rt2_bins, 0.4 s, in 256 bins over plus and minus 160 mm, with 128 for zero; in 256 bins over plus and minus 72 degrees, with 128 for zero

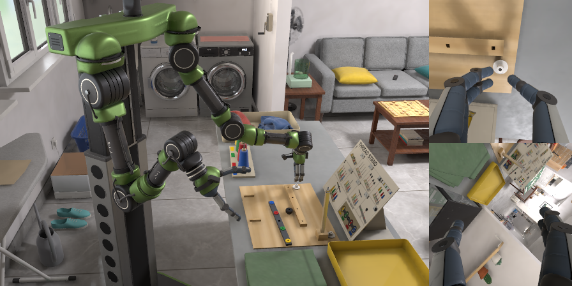R 540 -169 1231, 62 61 -50, -20 73 65, 126, tips 0 -75 146, 12 74 147, -12 74 147. L 476 589 867, 2 -3 -100, -52 85 -4, 24, tips 0 21 145, 12 -21 146, -12 -20 146. Base. Camera 1007 -1124 1932, -45 77 -45, 87 50 0

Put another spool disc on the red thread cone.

0 128 128 128 128 128 128 0 128 128 128 128 128 128 128 128 128 128 128 103 128 128 128 207 128 128 128 128 128 128 128 128 128 128 128 128
